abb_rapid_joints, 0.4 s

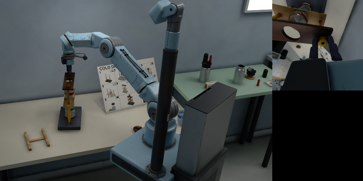R joints 6 58 11 50 -36 88 -91, 743 -26 296, 0 -1 -100, 93 -38 0, 25. Torso joints 567. Base. Camera -627 1089 1159, 54 -69 -49, -76 -64 6
MoveAbsJ [6.2,57.6,10.8,49.7,-35.7,87.6,-91.0], vmax, fine, tool0;
g_MoveTo 24.8;
Set_torso [566.8];
Set_base [0.0,0.0,0.0];

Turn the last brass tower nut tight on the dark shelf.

MoveAbsJ [1.8,58.8,1.1,46.2,-28.1,89.7,-45.6], vmax, fine, tool0;
g_MoveTo 0.0;
Set_base [-0.1,-0.1,0.0];
